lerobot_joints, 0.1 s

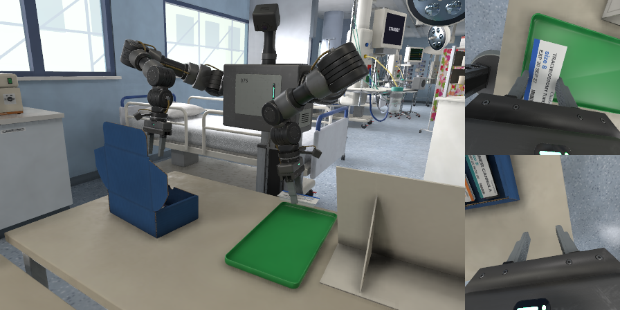R joints 114 36 -119 128 -67 -3 -2, 465 -248 146, 17 0 -98, 1 -100 0, 52. L joints 105 28 -129 139 -72 -9 111, 350 299 66, -3 25 -97, 99 12 0, 51. Torso joints 712. Base. Camera 1231 667 459, -78 -56 -27, -58 81 2
{"right_j1.pos": 113.9, "right_j2.pos": 35.8, "right_j3.pos": -118.9, "right_j4.pos": 127.5, "right_j5.pos": -67.0, "right_j6.pos": -3.3, "right_j7.pos": -2.3, "right_grip.pos": 48, "left_j1.pos": 105.0, "left_j2.pos": 28.0, "left_j3.pos": -129.3, "left_j4.pos": 138.6, "left_j5.pos": -72.3, "left_j6.pos": -8.8, "left_j7.pos": 111.4, "left_grip.pos": 46, "t1.pos": 711.7, "forward.pos": 0.0, "left.pos": 0.0, "turn_left.pos": 0.0}

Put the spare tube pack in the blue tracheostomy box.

{"right_j1.pos": 113.9, "right_j2.pos": 35.8, "right_j3.pos": -118.9, "right_j4.pos": 127.4, "right_j5.pos": -66.9, "right_j6.pos": -3.2, "right_j7.pos": -2.4, "right_grip.pos": 48, "left_j1.pos": 105.7, "left_j2.pos": 28.3, "left_j3.pos": -129.1, "left_j4.pos": 138.7, "left_j5.pos": -72.5, "left_j6.pos": -7.7, "left_j7.pos": 111.3, "left_grip.pos": 36, "t1.pos": 711.5, "forward.pos": -0.1, "left.pos": 0.0, "turn_left.pos": 0.0}
